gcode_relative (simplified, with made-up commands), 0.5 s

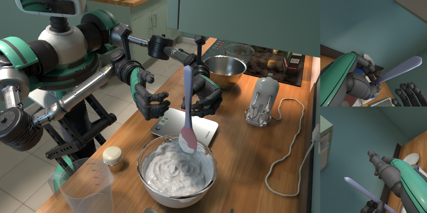R 667 -159 335, 98 21 0, 21 -98 1, 0, tips 65 96 80, 23 76 103, 4 79 109, -13 74 104, -31 65 89. L 694 -131 288, -6 -100 -4, -100 6 0, 10, tips 14 -32 125, 24 -56 125, 6 -58 125, -10 -42 56, -22 -42 51. Base. Camera 887 -544 632, -45 66 -61, 83 56 0

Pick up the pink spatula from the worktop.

T2 G91 G1 X-2.1 Y-14.7 Z-54.2 A-1.3 B0.1 C-1.4 S0.2
